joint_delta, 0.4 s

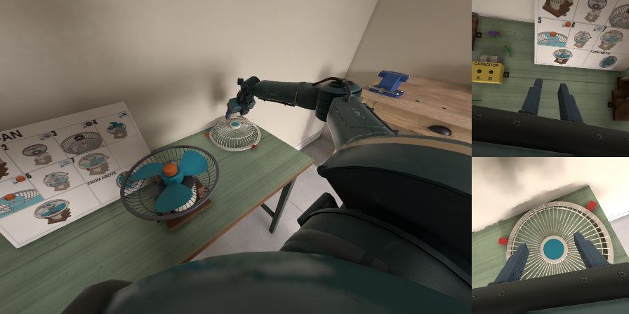R joints 86 57 -96 62 -99 46 20, 653 -492 116, 58 -10 -81, -17 -99 0, 74. L joints 77 69 -56 119 -105 86 38, 484 296 267, 54 -8 -84, -14 -99 0, 27. Torso joints 373. Base. Head -38 43. Camera 94 -51 506, 57 -45 -69, -62 -78 0

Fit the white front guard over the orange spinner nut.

R454481497470496454501500 B500500500 E501500
